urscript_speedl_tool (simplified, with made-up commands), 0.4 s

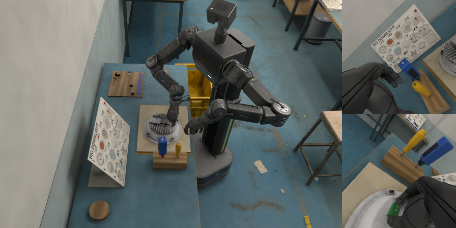R 86 1327 1149, 0 100 0, -19 0 -98, 12, tips 13 22 104, 12 55 105, 5 38 53, -9 36 47, -18 35 43. L 170 1121 916, 0 100 0, 99 0 11, 53, tips 13 -7 104, 20 -72 105, 5 -72 105, -9 -34 55, -18 -32 50. Base. Camera 1410, 4 74 68, 100 -5 0

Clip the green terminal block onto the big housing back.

right: speedl(in_tool([-0.024, -0.006, 0.002, 0.01, 0.06, 0.04]), a=5)
right: rq_move(255)
right: set_thumb([0.000, 0.000, 0.000])
right: set_index([0.000, 0.000, 0.000])
right: set_middle([0.000, 0.000, 0.000])
right: set_ring([0.000, 0.000, 0.000])
right: set_little([0.000, 0.000, 0.000])
left: speedl(in_tool([0.000, 0.000, 0.000, 0.00, 0.00, 0.00]), a=5)
left: rq_move(88)
left: set_thumb([0.000, 0.000, 0.000])
left: set_index([0.000, 0.000, 0.000])
left: set_middle([0.000, 0.000, 0.000])
left: set_ring([0.000, 0.000, 0.000])
left: set_little([0.000, 0.000, 0.000])
set_base([0.000, 0.000, 0.000])
